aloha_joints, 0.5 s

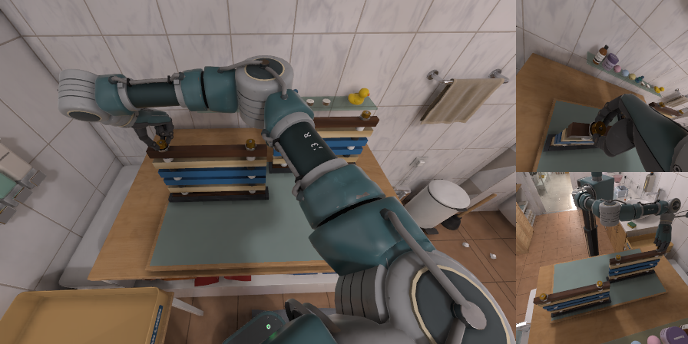R joints 98 14 -95 76 64 -105 114, 635 -32 1147, 0 0 -100, 57 -82 0, 17, tips 15 30 124, 24 63 125, 5 62 125, -10 43 56, -22 42 51. Torso joints 806. Base. Head -32 50. Camera 121 -43 1524, 55 -34 -76, -53 -85 0
[1.704, 0.241, -1.661, 1.335, 1.123, -1.832, 1.986, 0.18, 0.015, 0.030, 0.124, 0.024, 0.063, 0.125, 0.005, 0.062, 0.125, -0.010, 0.043, 0.056, -0.022, 0.042, 0.051, 0.806, 0.000, 0.000, 0.000, -0.559, 0.865]

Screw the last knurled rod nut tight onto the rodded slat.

[1.765, 0.052, -1.822, 0.988, 1.419, -1.958, 2.352, 0.03, 0.017, 0.042, 0.121, 0.022, 0.056, 0.123, 0.006, 0.057, 0.123, -0.010, 0.044, 0.056, -0.021, 0.041, 0.052, 0.807, 0.000, 0.000, 0.000, -0.558, 0.866]
